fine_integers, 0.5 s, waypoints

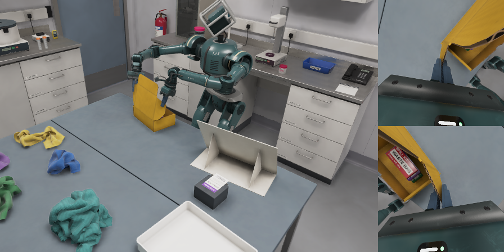R 568 -229 171, 33 28 -90, 88 -44 19, 7. L 562 93 197, 28 -13 -95, -87 -46 -19, 2. Base. Camera 1474 1386 1028, -56 -64 -53, -77 64 4
56841,-22896,17082,-25340,-16298,-6829,663,56157,9273,19686,-26064,16158,-4801,209,0,0,0

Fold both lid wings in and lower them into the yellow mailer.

55185,-21632,16550,-27860,-11173,-7782,814,54617,8048,19344,-28744,11034,-5274,257,-4,22,-1
